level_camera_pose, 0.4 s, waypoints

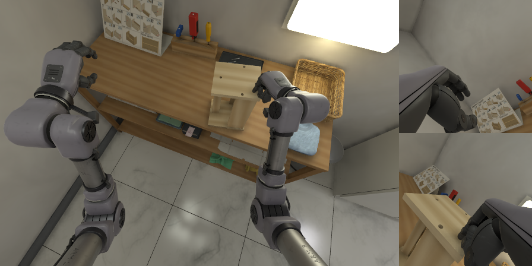R 207 511 398, -15 92 36, -20 -39 90, 0, tips 21 44 80, 21 49 125, 5 44 74, -11 40 66, -27 37 59. L -293 357 362, -4 67 74, -9 74 -67, 36, tips 15 -21 124, 23 -72 125, 5 -73 125, -13 -72 122, -34 -74 110. Base. Head 0 66. Camera 1571, 0 91 41, 100 0 0
R552628350485592536480461590000t500500500i500500500m500500500r500500500l500500500 L427589340496567574491574433036t500500500i500500500m500500500r500500500l500500500 B500500500 E500500

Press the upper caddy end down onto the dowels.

R551630350486594532479466592000t501501500i499485494 L427590339496567574491574433036m500499499
